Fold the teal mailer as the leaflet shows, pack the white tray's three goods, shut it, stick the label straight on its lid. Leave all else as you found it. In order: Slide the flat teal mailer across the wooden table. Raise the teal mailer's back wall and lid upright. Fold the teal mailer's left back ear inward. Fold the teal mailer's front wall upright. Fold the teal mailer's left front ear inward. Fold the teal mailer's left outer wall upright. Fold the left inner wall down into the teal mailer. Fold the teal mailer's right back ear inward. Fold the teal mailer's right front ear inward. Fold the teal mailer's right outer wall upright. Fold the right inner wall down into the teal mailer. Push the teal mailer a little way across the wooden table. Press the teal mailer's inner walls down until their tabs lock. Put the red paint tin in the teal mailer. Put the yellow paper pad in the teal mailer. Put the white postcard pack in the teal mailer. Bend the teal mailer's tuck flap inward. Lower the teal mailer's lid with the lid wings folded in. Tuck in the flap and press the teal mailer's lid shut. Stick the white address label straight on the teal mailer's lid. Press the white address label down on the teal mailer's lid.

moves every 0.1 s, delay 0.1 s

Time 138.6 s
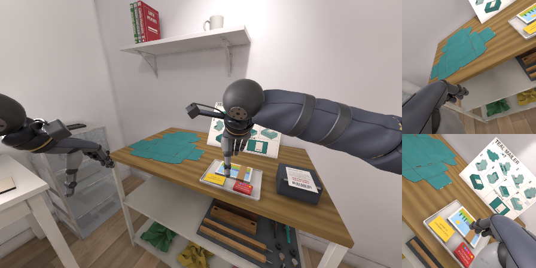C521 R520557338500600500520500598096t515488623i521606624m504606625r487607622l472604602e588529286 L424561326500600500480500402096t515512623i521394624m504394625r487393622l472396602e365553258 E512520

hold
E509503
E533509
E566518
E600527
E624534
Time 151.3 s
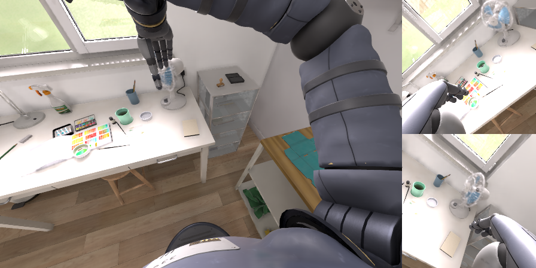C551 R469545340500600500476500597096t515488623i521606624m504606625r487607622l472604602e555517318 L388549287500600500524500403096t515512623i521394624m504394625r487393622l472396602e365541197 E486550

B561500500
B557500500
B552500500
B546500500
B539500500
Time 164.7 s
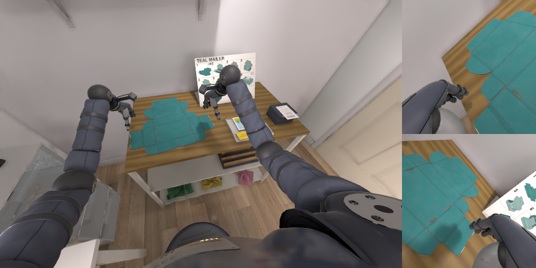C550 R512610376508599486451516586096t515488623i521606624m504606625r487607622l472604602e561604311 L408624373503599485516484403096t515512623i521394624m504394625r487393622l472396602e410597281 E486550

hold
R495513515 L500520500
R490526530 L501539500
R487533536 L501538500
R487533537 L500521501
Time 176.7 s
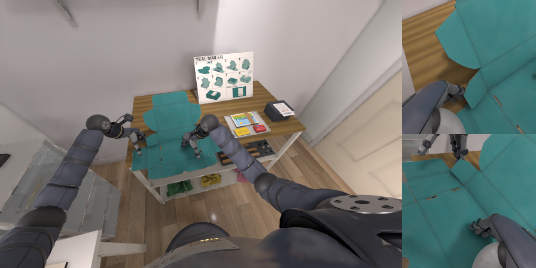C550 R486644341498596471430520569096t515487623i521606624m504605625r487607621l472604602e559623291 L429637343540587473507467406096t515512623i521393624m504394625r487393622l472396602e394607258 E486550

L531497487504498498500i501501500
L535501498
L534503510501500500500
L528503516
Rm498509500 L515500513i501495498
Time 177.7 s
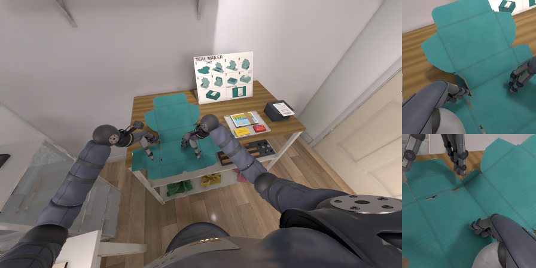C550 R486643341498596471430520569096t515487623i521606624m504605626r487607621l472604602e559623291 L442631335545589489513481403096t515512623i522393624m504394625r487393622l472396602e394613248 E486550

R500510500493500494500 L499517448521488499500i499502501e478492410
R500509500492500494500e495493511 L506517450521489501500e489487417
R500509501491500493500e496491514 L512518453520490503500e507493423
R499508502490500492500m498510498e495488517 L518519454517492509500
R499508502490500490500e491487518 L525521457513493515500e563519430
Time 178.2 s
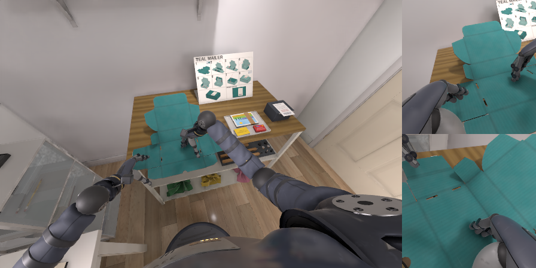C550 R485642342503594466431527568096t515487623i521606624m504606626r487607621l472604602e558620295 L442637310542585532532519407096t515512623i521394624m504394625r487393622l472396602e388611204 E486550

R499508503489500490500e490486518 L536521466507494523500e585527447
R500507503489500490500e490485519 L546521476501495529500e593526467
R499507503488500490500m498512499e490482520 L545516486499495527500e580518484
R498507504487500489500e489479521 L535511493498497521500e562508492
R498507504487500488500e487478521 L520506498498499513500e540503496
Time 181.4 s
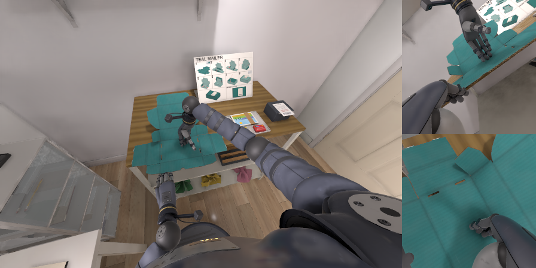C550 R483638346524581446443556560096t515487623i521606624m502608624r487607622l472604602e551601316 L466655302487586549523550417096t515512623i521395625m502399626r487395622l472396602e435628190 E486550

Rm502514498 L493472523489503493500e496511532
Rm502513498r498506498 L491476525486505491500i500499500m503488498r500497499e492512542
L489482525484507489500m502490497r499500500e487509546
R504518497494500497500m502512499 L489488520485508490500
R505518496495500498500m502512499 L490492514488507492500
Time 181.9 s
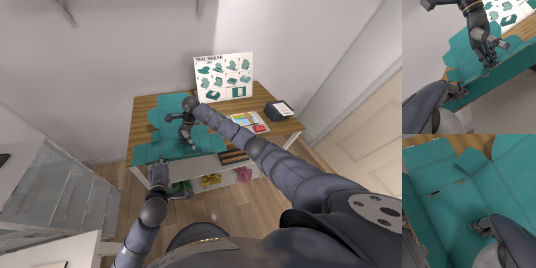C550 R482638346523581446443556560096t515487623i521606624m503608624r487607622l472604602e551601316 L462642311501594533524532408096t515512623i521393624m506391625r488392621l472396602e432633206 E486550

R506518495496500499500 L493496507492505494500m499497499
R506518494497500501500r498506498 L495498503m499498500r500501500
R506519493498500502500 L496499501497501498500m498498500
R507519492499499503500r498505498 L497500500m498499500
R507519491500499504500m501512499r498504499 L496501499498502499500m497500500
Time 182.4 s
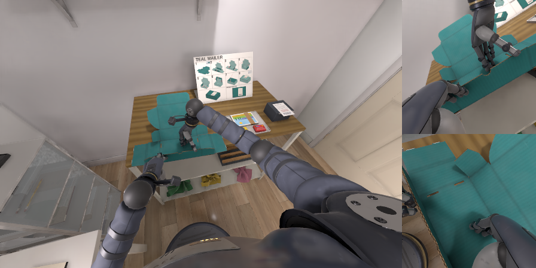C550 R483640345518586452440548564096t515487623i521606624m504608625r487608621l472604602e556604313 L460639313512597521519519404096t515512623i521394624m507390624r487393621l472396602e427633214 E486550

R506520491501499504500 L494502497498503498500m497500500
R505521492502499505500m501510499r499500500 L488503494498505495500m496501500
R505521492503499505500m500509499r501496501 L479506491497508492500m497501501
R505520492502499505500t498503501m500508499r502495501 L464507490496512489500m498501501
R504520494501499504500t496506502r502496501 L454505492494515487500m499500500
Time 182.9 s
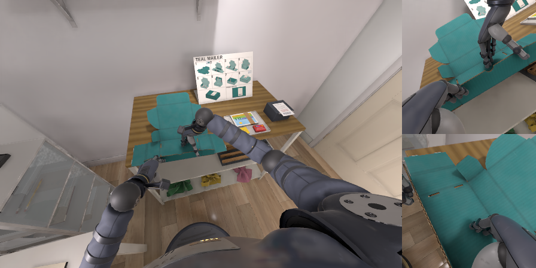C550 R485642343505594465434529569096t518483621i521606624m504610625r485611620l472604602e567610306 L455640309520597517512515402096t515512623i521394624m503392625r487393621l472396602e418630210 E486550

R502518496499499502500t495508503m501504500 L457502501493517487500m501501500
Rt494510503m502502500 L466499512492517489500m501502500
Rt494510503m502501501 L477498528491516492500m501501500
Rt495509502m502499501 L488497540491516496500
Rt496507502m502499502 L504497539492516499500
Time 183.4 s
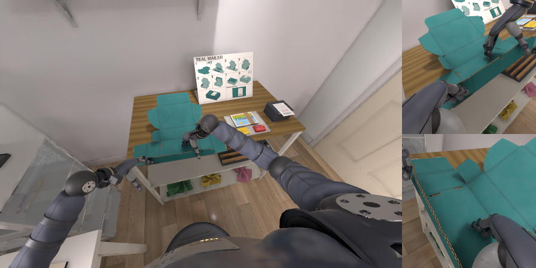C550 R486644342498596472433520571096t515487623i521606624m503612624r487607621l472604602e572612302 L438640311540591496485503401096t515512623i521394624m504394626r487393621l472396602e391616215 E486550

Rm502498502 L517497530493515501500
Rt498503501m501498502 L525497518494513502500
Rt499503501m501498502 L528498508494511503500
Rt500502501m501496502 L524499499495508502500i502496499
L518500494497505501500i503498499
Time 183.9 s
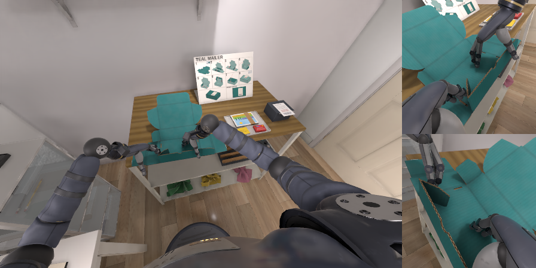C550 R486644342498596472432519571096t513490623i521606624m504611624r487607621l472604602e572612302 L445638322535590474460489409096t515512623i519395624m504394625r487393621l472396602e393614241 E486550

Rm501495503 L508501494498502500500
Rt499504501m501494503 L498501496499498498500
Rt499505501m501493503 L481503491500489492500
L466504485501479486500i502500500
Rt498504501m500492503 L461506481503473482500i501500500
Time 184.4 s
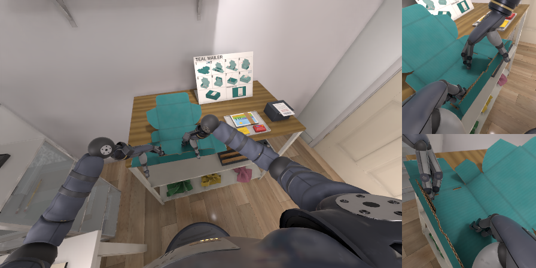C550 R486644342497596472432519571096t516488623i521606624m505610625r487607621l472604602e572612301 L447637319539588473462488408096t515512623i522393624m504394625r487393621l472396602e392615238 E486550

Rm499492503 L466509480506471481500e506506425
Rm500492503 L479514478511471482500i499498499e524510420
Rm500491503 L491520475514471484500
L501525472517472486500i499498499
Rt499504501m500490503 L508527471519474488500
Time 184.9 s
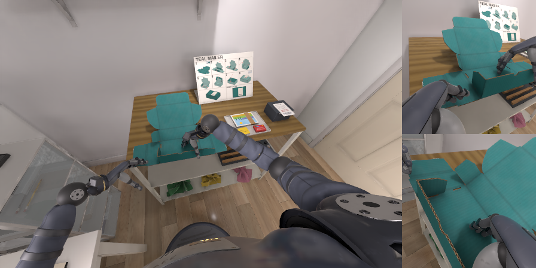C550 R486644342497596472432518571096t515489623i521606624m504609625r487607621l472604602e572612301 L435642308570570514512508401096t515512623i521397625m504394625r487393621l472396602e399619199 E486550

L507522478515480492500
Rt500504501 L502512491506490497500
Rm500489503
Rm500488503
Rm500488503
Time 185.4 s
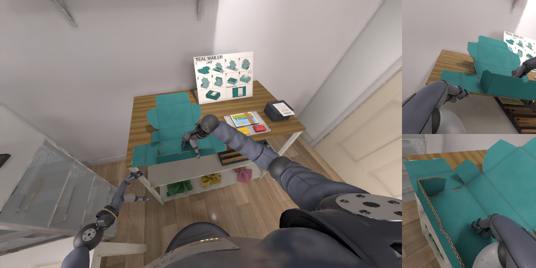C550 R486644342497596472432518571096t515490623i521606624m504609625r487607621l472604602e572612302 L437650301569556547541524412096t515512623i521398626m504394625r487393621l472396602e418619179 E486550

L500501501500500500500
Rm500488503
Rt500503500m499487503
Rt500502500
hold
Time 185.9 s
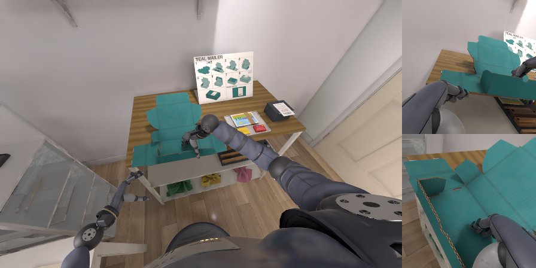C550 R486644342497596472432518571096t515491623i521606624m504608625r487607621l472604602e572612301 L437650301569556547540525412096t515512623i521398626m504394625r487393621l472396602e419619179 E486550

Rm500487504
Rm500486504
hold
Rt499501500
hold
Rm500486503
Rm500485503
Rt499501500
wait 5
Rm499484502
hold
hold
hold
Rm500487503
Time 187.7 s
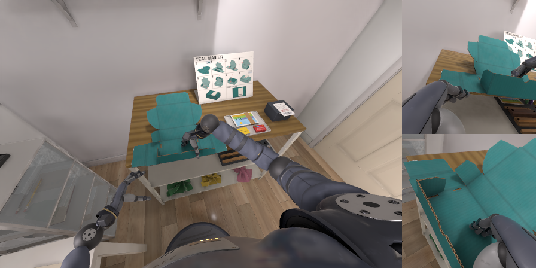C550 R486644342497596472432518571096t516491623i521606624m504605625r487607621l472604602e572612301 L437650300569556547540524412096t515512623i521398626m504394625r487393621l472396602e419619179 E486550

Rm500489503
Rm500490503
hold
Rm500491503
Rm500492503
hold
Rm499493503
Rm499494503
hold
Rm500495503
hold
Rm500496502
Rm499497502
hold
Rm499498502
hold
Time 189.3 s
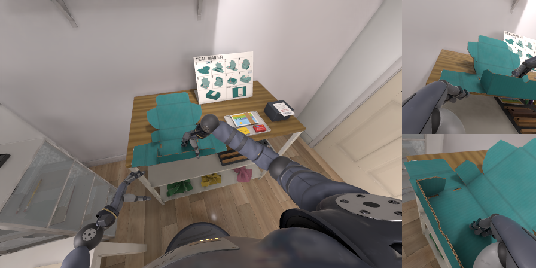C550 R486644342497596472432518571096t516491623i521606624m504604626r487607621l472604602e572612302 L437650301569556547540525412096t515512623i521398626m504394625r487393621l472396602e418619179 E486550

Rm500499501
hold
Rm500500501
Rt498501500
hold
Rm500500502
hold
Rm499501502
hold
hold
Rm500502502
hold
hold
Rm500503501
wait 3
Rm499503501
Rt499501500m499504501
L499511506503501501500e506506506
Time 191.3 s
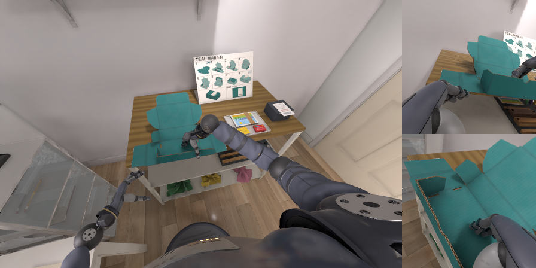C550 R486644342497596472432519571096t515491623i521606624m504605625r487607621l472604602e572612302 L437650301569556547540525412096t515512623i521398626m504394625r487393621l472396602e418619179 E486550

L498525512509503504500e527518516
Rm500504501 L499531515512504505500e540524524
L501524515510503504500e531518523
L501516515505502503500e515511519
L499509517e502508517
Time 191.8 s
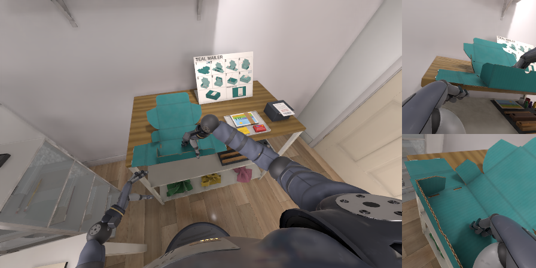C550 R486644342497596472432519571096t516491623i521606624m504606625r487607621l472604602e572612302 L437660306568552552535539415096t515512623i521398626m504394625r487393621l472396602e430626187 E486550

Rm500505501 L497505519e496506516
Rm500505501 L497502520e494505516
L498499519e493503513
L499491512499500500500
L500482505497500499500
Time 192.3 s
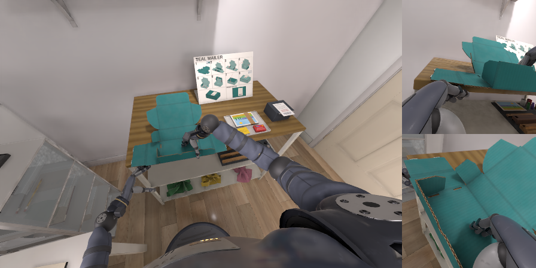C550 R486644342497596472432519571096t516491623i521606624m504606625r487607621l472604602e572612302 L436662315568552552533540415096t515512623i521398626m504394625r487393621l472396602e430630196 E486550

L501476502495500498500
Rt498501500 L501471503494502497500m501496499
Rm499506500 L503469505491505494500i501494498r502496499
L505471509487507490500i501492498m500499500r501496499
L502477518486509489500i501491497r501495499
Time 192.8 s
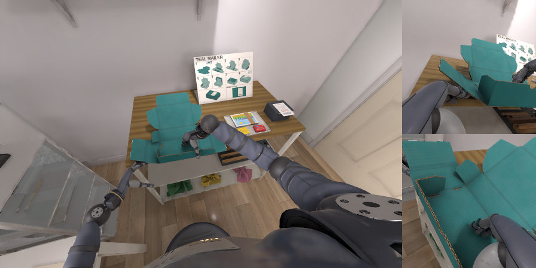C550 R486644342497596472432519571096t516491623i521606624m504606625r487607621l472604602e572612302 L438649315572554544533529410096t515512623i520400626m504393625r487396622l472396602e415625195 E486550

L499485527487510490500i502493497r500498500
L494491538490509492500i502495498r500501500
L490494547493507494500
Rm500506501 L485497553496503495500i502496499
L482500556497499496500i503496498
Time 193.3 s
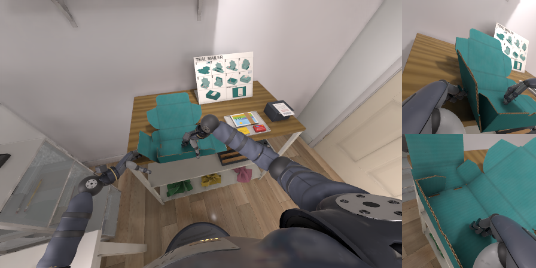C550 R486644342497596472432519571096t516491622i521606624m504606625r487607621l472604602e572612302 L437641330586547521521505402096t515512623i520395624m504393625r488393621l472396602e403624217 E486550

L484501556497496497500
Rm500506501 L489500555497495497500i502498499
L492500550497495497500i501500500
L494500543497496497500i499503502
L499501530498500497500t503498501i498503502
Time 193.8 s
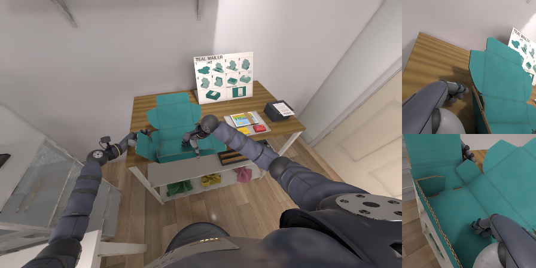C550 R486644342497596472432519571096t516491622i521606624m504606626r487607621l472604602e572612302 L430640358588542523526498403096t513514622i523391622m504393625r488393621l472396602e405622245 E486550

L506501518498507497500
Rm500507500 L516501513498516496500
L522500512498521495500t504496502
L519497506496517496500
L513493497493510498500t504495502
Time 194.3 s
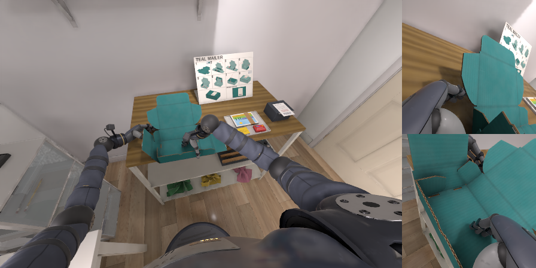C550 R486644342497596472432519571096t516491622i521606624m504606626r487607621l472604602e572612302 L435639367593535503506494400096t514515622i521396625m504393625r488393621l472396602e409614265 E486550

R501514497494500496500 L509490484491503500500
R500514497494501496500 L508489475490499501500t504498501
R499514496494503497500 L508490475489498502500i501498499
R499514496494504497500m500508500 L506490480489498503500t502500500i501498499
R499514497494503497500 L504490485490498504500t502501500i501497499
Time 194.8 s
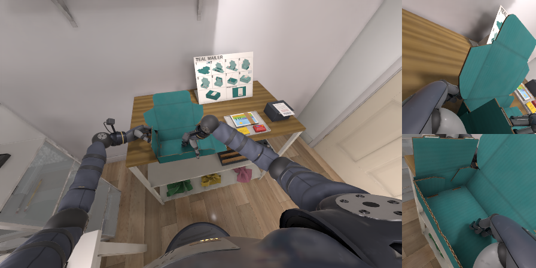C550 R486644342496596472434519573096t515491622i521606624m504606625r487607621l472604602e572613301 L441633357593535491499478402096t516510624i521395625m504393625r488393621l472396602e404615259 E486550

R499514497494502496500m499507500 L502491488490499504500t501502500
R499514497494501496500 L500495494t501502499
L499500499498500501500t500502499m500502500
Rt500501501 Li500501500m500504500
Rt501501501m498507500 Lt499502500r499501501
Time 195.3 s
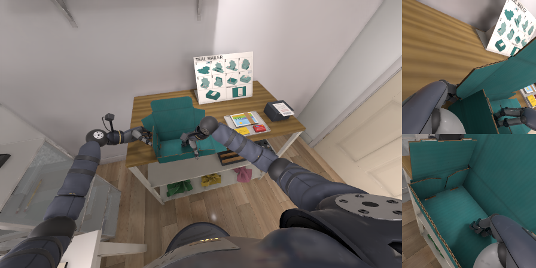C550 R485644341495596472438519576096t514491622i521606624m505606625r487607621l472604602e572613301 L442629351592538489503466406096t517511623i522392623m504390625r488393621l472396602e399614254 E486550

L499501502m500505501
Li499499500
L499502502m500504501
hold
Rt501502500 Lt499500500
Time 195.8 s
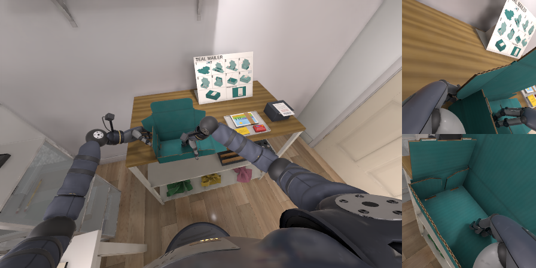C550 R485644341495596472438519576096t515490623i521606624m504607625r487607621l472604602e572613301 L442629351592539489503466406096t516513623i521395624m504393625r487392621l472396602e399614254 E486550

hold
Rm498507499 Lr500502501
Lt500499500
Rm498507500 Lm501504501
hold
Lt500498500
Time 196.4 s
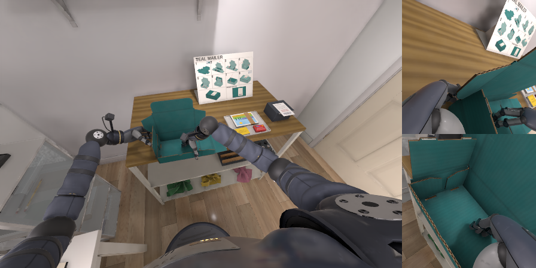C550 R485644341495596472438519576096t516491622i521606624m504607624r487607621l472604602e572613301 L442629351592539489503466406096t515513622i521394624m504393625r487393622l472396602e399614254 E486550

Lm500504500
Rm498507501 Lt500497500
Lt501497501r501502500
Lt501496501
hold
Lr500502500
hold
Lm500505501
Lr500502501
hold
Lt501499501r499503501
Rt499501501
hold
Lt501499500
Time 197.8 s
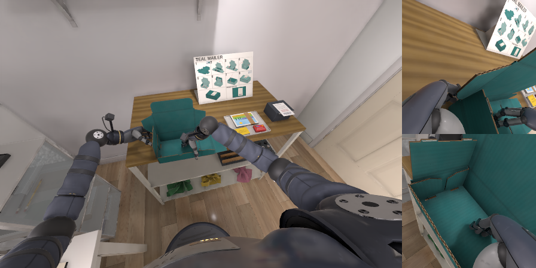C550 R485644341495596472437519576096t516490622i521606624m504606625r487607621l472604602e572613301 L442629351592539489503466406096t515509624i521394624m504394625r487393622l472396602e399614254 E486550

hold
Lr500502501
hold
Lt501500500
Lm499504501
Rt500503500
Lr500502500
Lm500504501
Rt500502501
hold
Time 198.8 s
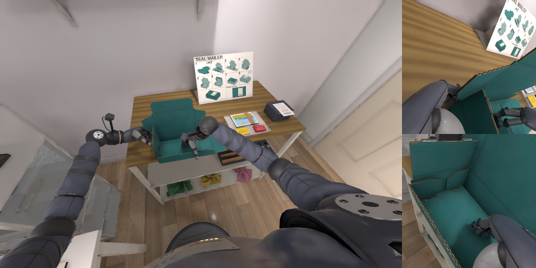C550 R485644341495596472437519576096t515491623i521606624m504606625r487607621l472604602e572613301 L442629351592539489503466406096t516509623i521394624m504394626r487393621l472396602e399614254 E486550

Rt500502501
Rm499508500
Lt500499500
L502502501499495501500
R502514499494498497500 L507502499499485504500
R502514499494496497500t500502500 L510502498502480507500m501504500r501501501
L511503498506481509500
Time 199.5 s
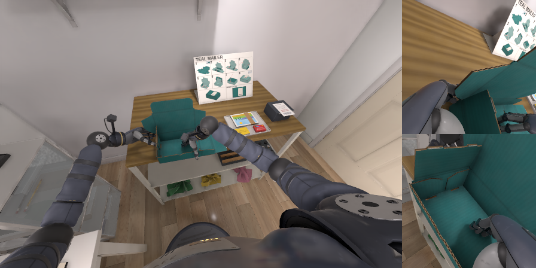C550 R485644341495596472436519575096t516490623i521606624m504606625r487607621l472604602e572613301 L444629351590543501517467407096t515508623i521394624m504393626r487394622l472396602e398615250 E486550

R501514499494498496500m499508499 L511506499509483511500t501500500
Rt498502501 L511509500513483514500i501501500r500499500
L510509500514486516500m499503500
L509508501512491517500r499499499
R502514499 L506508503510496518500i500501501
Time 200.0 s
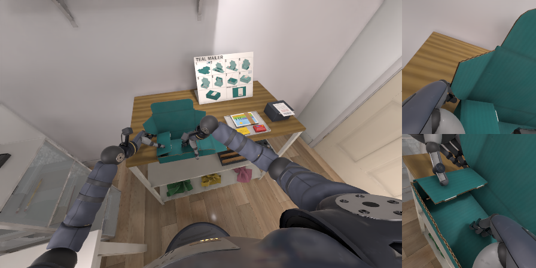C550 R486644342497596472435519574096t516490623i521606624m504607625r487607621l472604602e572613301 L448632351574558535547493412096t517508623i521394624m504395625r488393622l472396602e403623238 E486550

Rt498503500 L503509504509499520500i500502501
R501514499t498502500 L501509504506500522500t498499500i500501500m500501500
Rt497501500m499507501 L500507504502500524500t496499500
Rt498502500 L500506505500499525500m500498500
L500505505499499525500t494498500m500497500
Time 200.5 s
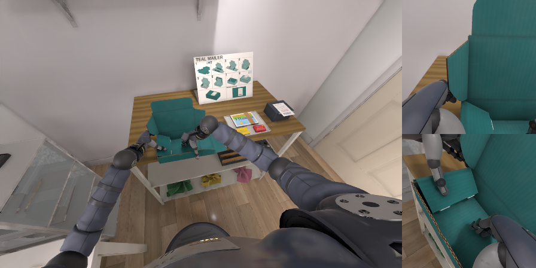C550 R485644342496596472435519574096t515491623i521606624m504607625r487607621l472604602e572613301 L447635352548577543547519414096t519509623i521395624m504397625r487393621l472396602e409626237 E486550

L501505505498499524500t494497500
L500505505498499523500t493497500i501503501
L500504505499500518500i502505501
L500504505499501510500t493497500i502506502
Rm500507500 L500503504499501504500i503507502
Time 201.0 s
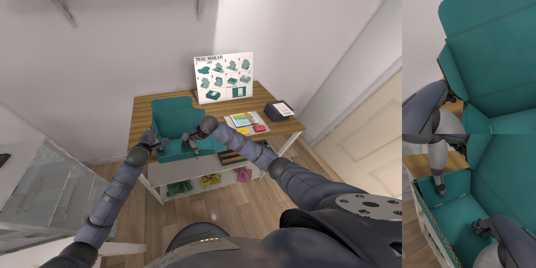C550 R485644342496596472435519574096t515493623i521606624m504607625r487607621l472604602e572613301 L446636352517589542540533414096t517510623i519396624m504394625r487393621l472396602e414627242 E486550

Lt494497501i503507503
Lt494497501i503509503
L501504503i503509503
Lt494496500i503510502
Lt494497500
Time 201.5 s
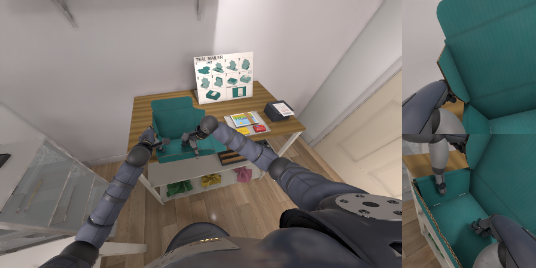C550 R486644342496596472435519574096t515493623i521606624m504607625r487607621l472604602e572613301 L446635353516589543540534415096t515510623i520399625m504394625r487393621l472396602e414627242 E486550

hold
hold
Li503508502
hold
Lt496498500
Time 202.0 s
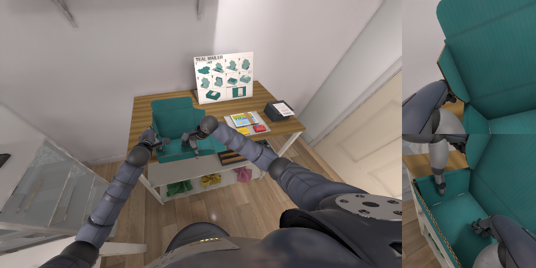C550 R486644342496596472435519574096t515493623i521606624m504607625r487607621l472604602e572613301 L446635353516589543540534415096t515510623i520401626m504394625r487393621l472396602e414627242 E486550

Li503508502
Rm499507500
L503505502499501504500t498488503i502510502m500505500r500506500l500503502
L504505498500495512500t500490502i501505500e510504501
Rt499501500 L505505494502490518500i501504500m500505500r500506500l500503502
L504504493501487519500t499497499i501497499m500505500r500506500l500504502
L502504495500485515500t498498499m500505500r500506500e519503508
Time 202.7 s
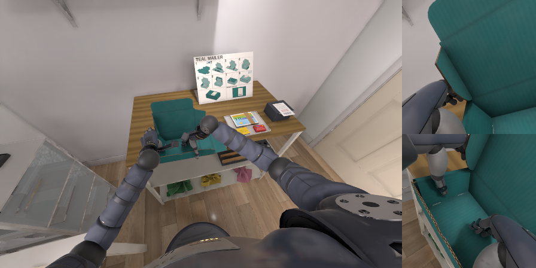C550 R485644342496596472435519574096t515493623i521606624m504606625r487607621l472604602e572613301 L446636350496589545544542421083t517500625i520404626m504399625r487400621l472399604e419628242 E486550

L500504497498485510500t497498499m500505500r500506500l500503501e510498514
L498504498497485505500t497495500m500505500r500506500e506496518
L497506499495484498500t497494500m500505500r500506500e509496518
L496507500493483491500t497495500m500505500r500506500l501506503e516498516
Rt500500501 L494508501492484486500t497495500m500505500r500506500l501514504
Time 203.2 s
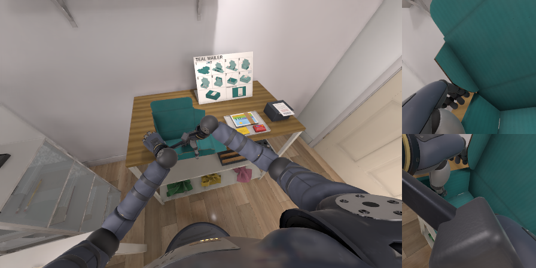C550 R485644342496596472435519574096t515493623i521606624m504607625r487607621l472604602e572613301 L445637347478590536562542434076t518494624i521400625m504407625r487410621l472403606e426628249 E486550

L495509501493486485500t498496500m500505500r500505500
L496509501496488486500t498496500m500505500r500505500l500507501
L497508500499490489500t498496500m500505500r500505500l500503500
Rt499502500 L497508499501491491500t498501500m500505500r500505500l500503500
Rm498506501 L498508499502492491500m500505500r500505500l500503500
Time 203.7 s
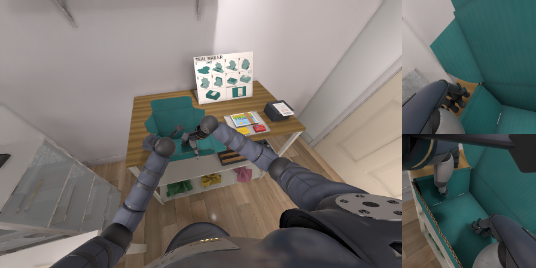C550 R485644341496596472435519574096t516491623i521606624m504607625r487607621l472604602e572613301 L444640346494596527584520449067t517489624i521400625m504415625r487418621l473417610e435628253 E486550

L499508500502493491500m500505500r500505500l500503500
Rm498506501 L499507500502492492500m500505500r500505500l500503500
L499507501502491493500m500505500r500505500l500503500
L499507501501491493500m500505500r500505500l500503500e506500500
Rt499501500 L499506501501491493500m500505500r500505500l500503500e499499502
